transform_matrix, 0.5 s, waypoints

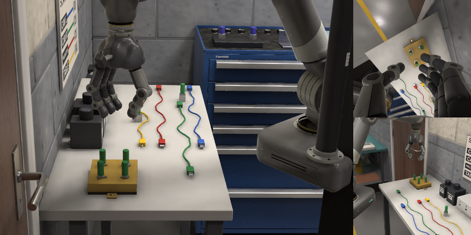R 275 534 1069, 0 0 -100, 94 34 0, 36, tips 0 -31 175, 30 29 178, 0 28 178, -30 29 178. Base. Camera -770 1349 1553, 67 -64 -36, -68 -73 3
matrix: -0.338 0.941 0.005 0.275 0.941 0.338 -0.001 0.534 -0.002 0.004 -1.000 1.069; gripper: 0.036; thumb: 0.000 -0.031 0.175; index: 0.030 0.029 0.178; middle: 0.000 0.028 0.178; ring: -0.030 0.029 0.178
base: 0.000 0.000 0.000

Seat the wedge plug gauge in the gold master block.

done
